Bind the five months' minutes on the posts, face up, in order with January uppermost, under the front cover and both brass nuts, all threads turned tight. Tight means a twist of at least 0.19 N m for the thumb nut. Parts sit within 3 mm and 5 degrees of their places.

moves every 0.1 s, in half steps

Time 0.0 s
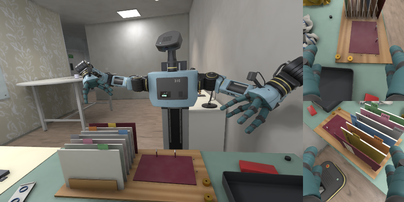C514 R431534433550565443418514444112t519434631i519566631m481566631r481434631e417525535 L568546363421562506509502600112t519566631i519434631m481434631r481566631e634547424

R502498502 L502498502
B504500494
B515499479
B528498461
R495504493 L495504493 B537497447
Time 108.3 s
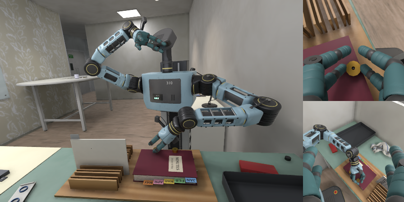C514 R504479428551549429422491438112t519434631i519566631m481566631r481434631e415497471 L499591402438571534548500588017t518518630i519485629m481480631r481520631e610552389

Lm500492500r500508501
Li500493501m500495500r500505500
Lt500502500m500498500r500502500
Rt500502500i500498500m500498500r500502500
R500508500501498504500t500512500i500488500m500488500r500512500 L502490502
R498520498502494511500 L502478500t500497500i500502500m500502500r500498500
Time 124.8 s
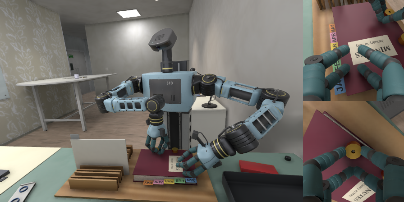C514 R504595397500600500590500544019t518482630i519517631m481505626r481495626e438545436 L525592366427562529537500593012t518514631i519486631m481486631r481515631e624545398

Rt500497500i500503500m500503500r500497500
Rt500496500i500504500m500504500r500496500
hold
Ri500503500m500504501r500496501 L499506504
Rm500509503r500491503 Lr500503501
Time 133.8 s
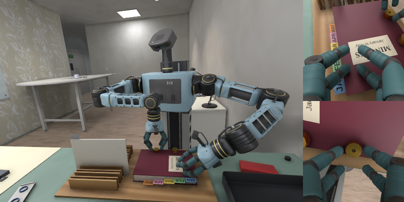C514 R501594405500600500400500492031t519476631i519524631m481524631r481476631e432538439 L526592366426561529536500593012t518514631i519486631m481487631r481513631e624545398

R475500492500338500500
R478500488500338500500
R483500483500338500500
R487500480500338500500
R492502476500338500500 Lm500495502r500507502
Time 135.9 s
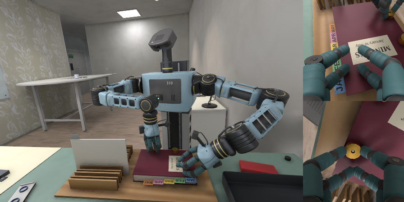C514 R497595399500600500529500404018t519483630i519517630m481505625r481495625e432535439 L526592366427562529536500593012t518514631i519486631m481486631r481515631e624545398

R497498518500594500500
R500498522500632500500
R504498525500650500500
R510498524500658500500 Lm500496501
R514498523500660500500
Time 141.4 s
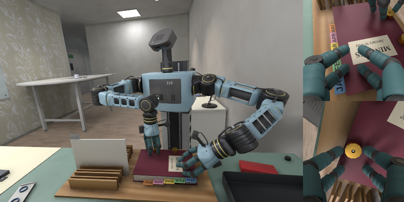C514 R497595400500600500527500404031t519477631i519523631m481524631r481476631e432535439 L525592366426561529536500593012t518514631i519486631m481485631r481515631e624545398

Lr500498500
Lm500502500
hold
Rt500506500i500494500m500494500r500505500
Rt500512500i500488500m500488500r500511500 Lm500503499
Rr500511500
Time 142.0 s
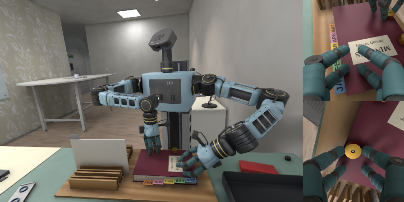C514 R497595400500600500529500404025t519480631i519521631m481521631r481479631e432535439 L525592366427562529536500593012t518514631i519486631m481486631r481515631e624545398

Rt500505497i500492496m500493497r500507497
Rt500517490i500473485m500478487r500522487 Lr500498500
Rt500528483i500459471m500466475r500534475 L500506502
R499498504498508500500t500530482i500457468m500468475r500532475
R498498510498548500500t500532482i500456468m500470477r500530478 Lm500501500
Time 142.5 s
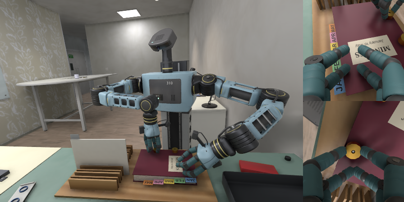C514 R497595400500600500528500404018t519483630i519517630m481505625r481495625e432535439 L525592366427561529536500593012t518514631i519486631m481487631r481514631e624545398

R497498516500594500500i500456467
R500496522500632500500
R504498525500650498500r500529477
R510498524500658498500
R514498523500660498500 L498504502m500500499
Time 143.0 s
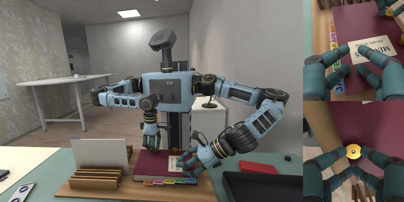C514 R498595403500600499452500412018t519483630i519517630m481505626r481495626e430537440 L525592366427561529536500593012t518514631i519486631m481487631r481514631e624545398

R519496520500662500500 Lm500499500
R522496516500662500500
R525496510500662498500
R524496504500662498500
R525496498500662498500
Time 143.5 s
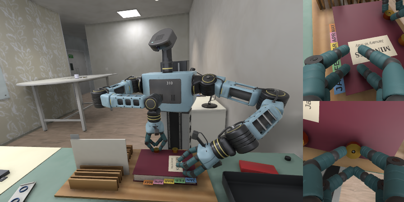C514 R502595406500600500400500500018t519483630i519517630m481505626r481495626e433539438 L525592366427562529536499593012t518514631i519486631m481487631r481514631e624545398

R521498494500662500500
R520498489498662500500
R517498485498662500500
R514496480498662500500 Lr500499499
R510496477498660500500 Lm500499501
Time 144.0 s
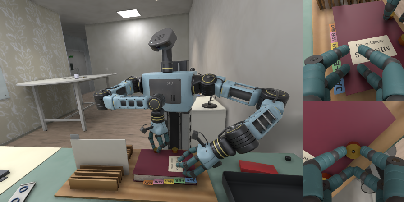C514 R506595403500600500453500588018t519483630i519517630m481505626r481495626e437541436 L525592366427562529536499593012t518514631i519486631m481487631r481514631e624545398

R504496476498660500500
R498498477500660500500
R494498479500662500500e506520501 L499506504m500498501
R487496480500662500500
R483498483498662500500
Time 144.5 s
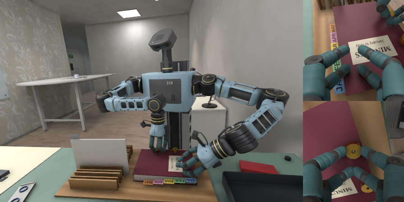C514 R506595399500600500546499589018t519483630i519517630m481505626r481495626e439544436 L525592366427562529536500593012t518514631i519486631m481487631r481514631e624545398

R480496484498654502500t500524489i500463478m500476484r500523484 Lm500497501r500499500
R483498491500614502500t500509497i500486495m500491496r500509496
Rt500499500i500501500m500501500r500499500 L500504502
R496498497500530500500t500497500i500503500m500503500r500497500
Rt500496500i500504500m500504500r500496500 Lr500499501
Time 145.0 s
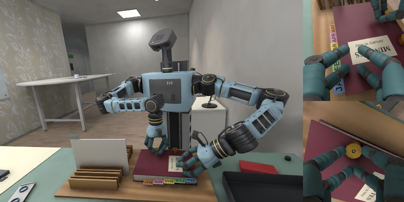C514 R503595396500600500596500528023t519481630i519520631m481507627r481493627e438546437 L525592366426561529536500593012t518514631i519486631m481486631r481514631e624545398

R500498500 L500506502
Lr500500501
Rm500508502r500492502 L498506502
R499500504500492500500m500511503r500490503
R505500505500452500500t500499501i500501500m500511504r500489504 L498504502
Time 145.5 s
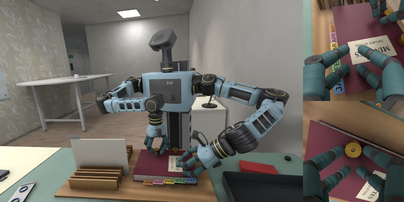C514 R503595396500600500596500527029t519478630i519523631m481515628r481485628e438546437 L525592366427561529536500593012t518514631i519486631m481486631r481513631e624545398

R512498510500406500500m500508503r500492503 Lm500497501r500501500
R516498513500368500500
R517496517500350500500r500497501
R512498522500342500500m500502500
R510498526500340500500
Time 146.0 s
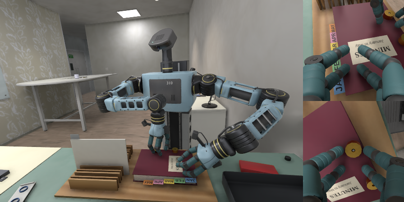C514 R506595399500600500549500587030t519477631i519523631m481523631r481477631e439544436 L525592366427561529536500593012t518514631i519486631m481486631r481513631e624545398

R503500527500340500500
R497500526500340500500 Lr500501501
R492500525500340500500
R488498524500338500500 Lr500502501
R484500522500338500500 Lm500497502
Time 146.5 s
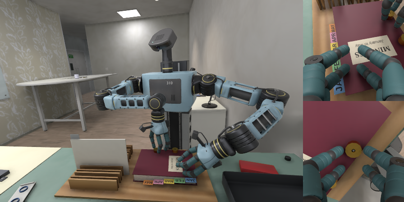C514 R506595403500600500457500590030t519477631i519523631m481524631r481477631e436541437 L525592366427561529536500593012t518514631i519486631m481486631r481513631e624545398

R479500517500338500500 L498506502
R478500512500338500500 Lm500496502
R474498508500340500500
R475500504500340500500
R474500497500340500500 Lr500502500
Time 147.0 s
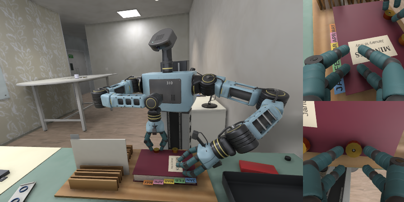C514 R501594406500600500400500494030t519477631i519523631m481524631r481477631e432538439 L525592366427562529536500593012t518514631i519486631m481487631r481514631e624545398

R475500492500338500500 Lm500495501
R478498486500338500500 L499504504
R483500483500338500500
R487500480500338500500 L499506504
R492502478500338500500 Lr500502501
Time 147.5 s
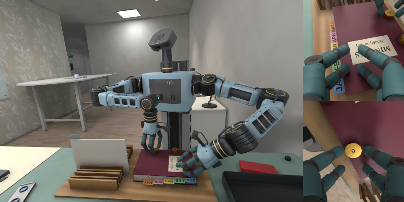C514 R498595403500600500458500409030t519477631i519523631m481524631r481477631e431536440 L525592366426561529536500593012t518514631i519486631m481486631r481514631e624545398

R496502477500346500500 Lm500495502
R497504483500386500500
Lm500495502
hold
R500500500498490500500
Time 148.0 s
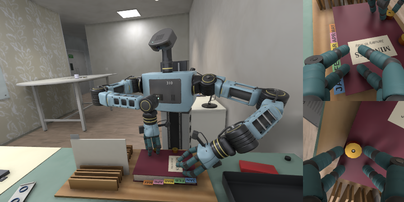C514 R497595400500600500527500404030t519477631i519523631m481524631r481477631e432536439 L525592366426561529536500593012t518514631i519486631m481486631r481514631e624545398

hold
hold
R500498500500492500500
R500498500500486500500t500506500i500494500m500494500r500506500
R502498500500486500500t500512500i500488500m500488500r500512500 Lm500494502r500503502
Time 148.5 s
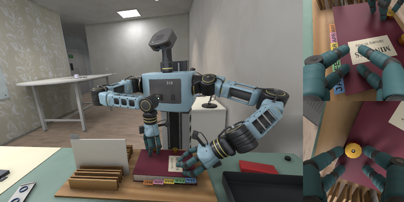C514 R497595400500600500531500405028t519478631i519522631m481523631r481478631e432536439 L525592366426561528536500593012t518514631i519486631m481486631r481514631e624545398

hold
Rt500508496i500487495m500488495r500512495
Rt500520489i500469482m500474485r500526484 L498504502
R500500500t500528483i500458470m500466475r500534474 Lr500504501
R500498502500508500500t500529483i500458469
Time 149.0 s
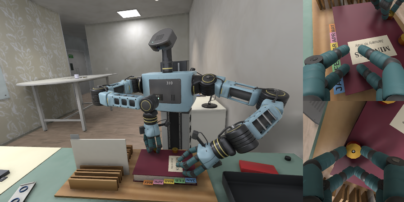C514 R497595399500600500535500406018t519483630i519517631m481505626r481495626e432536439 L525592366427562529536500593012t518514631i519486631m481486631r481513631e624545398

R498496510500550500500t500530482i500457468m500472477r500528477 Lr500504501
R497496518500598500500r500528477
R500498524500638500500m500472477 Lr500504501
R503498527500658500500
R508498526500666498500
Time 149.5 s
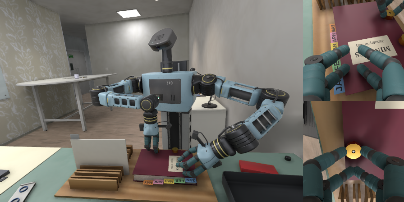C514 R497595402500600500486500401018t518483630i519517631m481505626r481496626e431536439 L525592366427562529536500593012t518514631i519486631m481486631r481514631e624545398

R514498523500668498500
R517498519500670498500
R522498514500670500500 Lr500504501
R525496508500670500500
R526496505500670500500
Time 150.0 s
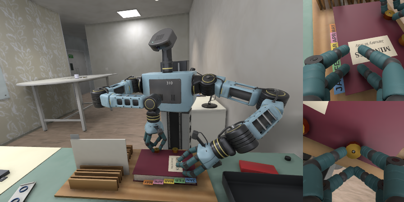C514 R501595405500600500402500479018t518483630i519517631m481505626r481496626e432538439 L525592366427562529536500593012t518514631i519486631m481486631r481514631e624545398

R525496498498670498500
R524498492498670498500
R520498487498670498500
R517498483500670500500
R512496478500670500500i499457467
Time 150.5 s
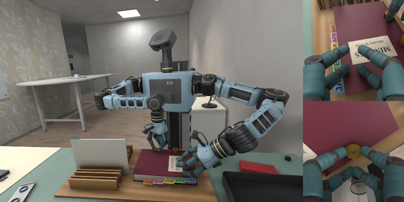C514 R505595404500600500438500579018t517483630i519517631m481505626r481496626e436541437 L525592366427562529536500593012t518514631i519486631m481486631r481515631e624545398

R506496477500672500500
R500498476498672500500
R494498475498672500500
R490498476498672500500t503529483i499456466
R488496478498662500500t501521490i499463477m500478484r500523484
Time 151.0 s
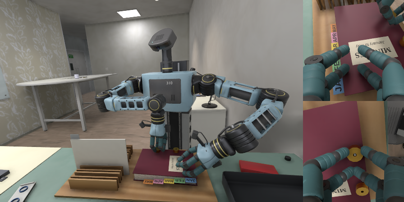C514 R505595400500600500544500590015t518487627i519518631m481505626r481496626e438544436 L525592366427562528536500593012t518514631i519486631m481485631r481515631e624545398

R495498481498620500500t500505499i499486495m500492496r500508496 L500506502
R504500487500572500500t499492504i500504501m500501500r500499500 Lm500497501r500501501
Rt499490504i500507501m500503500r500497500 L504508501m500499501r500500501
Rt499489503i500509501m500504500r500496500
Ri500506500 Lm500501500r500499500
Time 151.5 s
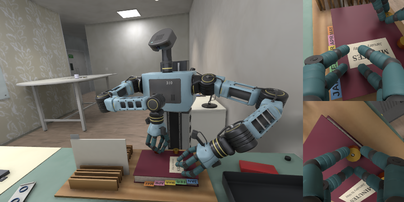C514 R504594398499600500583501555015t519487628i519518631m481508626r481493626e439544436 L525592366426561528536501593012t518514631i519486631m481482632r481516632e624545398

Rt499492502 Lm500502500
Rt499496501 L502508500m500502500
R501498504498492498500t499499500m500506502r500494502 L502506502m500502500
R505498509500452500500t500499501m500509503r500490503 L502504502m500503499r500497499
R510496514500404500500t501499501m500510504r500489504
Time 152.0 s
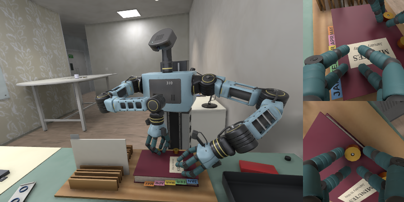C514 R504595397500600500581500559029t517478630i519523631m481514628r481486628e439545436 L525592366426561529536500593012t518514631i519486631m481483632r481516632e624545398

R513496519500368500500m500508503r500491503 Lm500504499r500496499
R512496522500348500500 Lm500504499
R508498526500342500500m500503501 Lm500504499r500497499
R501498527500338500500 Lm500505499
R495498528500338500500r500499500 Lr500501500
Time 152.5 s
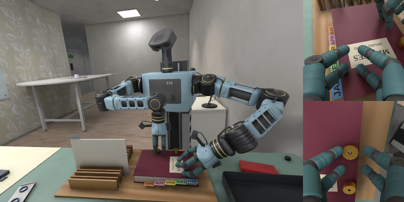C514 R506594401500600500499500600031t518476631i519523631m481522631r481478631e438542436 L525592366426561529537501593012t518514631i519486631m481484632r481513631e624545398

R493500527500338500500t500501500m500501500 Lm500505498
R489500527500338500500 L503504505m500505498
R484500522500338500500 Lm500505498
R478500519500338500500t500503499 L501504504
R476500512500338500500
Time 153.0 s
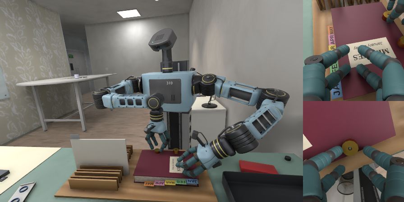C514 R504594405500600499411500546031t519476631i519523631m481523631r481477631e434539437 L525592366426561529536500593012t518514631i519486631m481488630r481512631e624545398

R473500505500338502500 L500506502m500500501
R472500499500338502500t500502500 Lm500498501r500503501
R475498494500338502500t500500501 Lm500497501
R477498490500338500500 Lm500496501r500503501
R480500484500338500500t500499500r500499500
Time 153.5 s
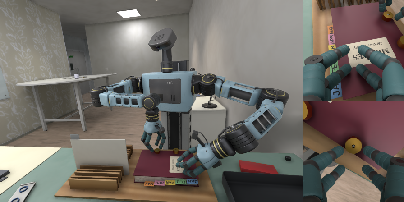C514 R499594405500600499418500443029t519477631i519523631m481523631r481477631e431537439 L525592366426561529536500593012t518514631i519486631m481489630r481512630e624545398

R483500481500338500500 Lm500495502r500504501
R490500478500336502500
R494500475500336502500 Lm500494502
R502502476500336502500 Lr500505502
R506504477500346500500 Lm500493503
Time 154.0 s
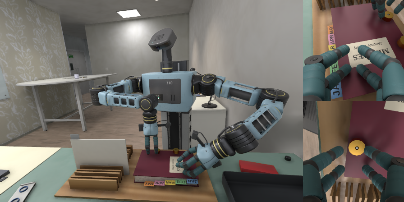C514 R497594401500600500501500400031t519477631i519524631m481523631r481476631e431535439 L525592366427561529536500593012t518514631i519486631m481489630r481513630e624545398

R509504485500386500500 Lm500492503
R505502493500432500500i500497500 Lr500505502
L500504502m500491503
Lr500506502
Ri500496500 Lm500490503
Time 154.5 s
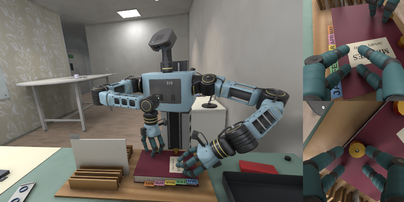C514 R498595398500600500558500419033t519477631i519526631m481523631r481476631e433535438 L525592366427561529536500593012t518514631i519486631m481488631r481513631e624545398

Lr500506502
R502500502500498500500i500495499
R505500497500484500500i500495499 Lm500490503r500506502
R507502493500472500500t500506500i500497499m500494500r500506500 Lm500490502
R507502493500472500500t500512500i500499500m500488500r500512500
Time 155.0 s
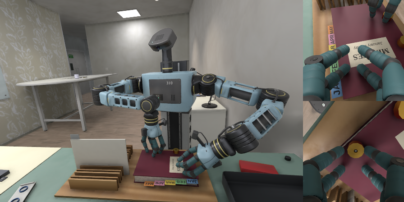C514 R498595397500600500565500424028t519480631i519524631m481520631r481479631e433535438 L525592366427561529536500593012t518514631i519486631m481486631r481514631e624545398

hold
Rt500504497i500487496m500491496r500509496
Rt500516491i500469486m500477486r500522487
Rt500526483i500456472m500466473r500534474
Rt500529482i500456470m500470475r500531476 Lm500494502
